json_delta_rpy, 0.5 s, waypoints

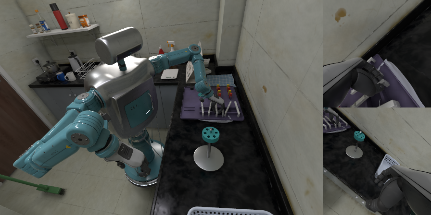R 489 -309 312, -24 -9 -97, 84 47 -26, 52, tips 15 14 124, 21 80 125, 4 80 125. L 482 375 51, 2 -3 -100, -86 -51 0, 6, tips 15 -37 124, 24 -57 125, 6 -58 125. Base. Camera 782 -397 766, -58 53 -62, 75 65 -14

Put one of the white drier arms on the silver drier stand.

{"right": {"thumb": {"thumb_x": -0.2, "thumb_y": 0.2, "thumb_z": -0.1}, "index": {"index_x": -0.1, "index_y": -0.3, "index_z": -0.3}, "middle": {"middle_x": 0.0, "middle_y": 0.1, "middle_z": 0.0}}, "left": {"position": {"x": 0.0, "y": 0.0, "z": 4.0}, "grip": 0.00, "thumb": {"thumb_x": 0.8, "thumb_y": -9.1, "thumb_z": -3.0}, "index": {"index_x": -0.8, "index_y": 5.0, "index_z": -1.6}, "middle": {"middle_x": -0.2, "middle_y": 4.9, "middle_z": -1.8}}, "base": {"forward": -0.2, "left": -0.1, "turn_left": 0.0}}
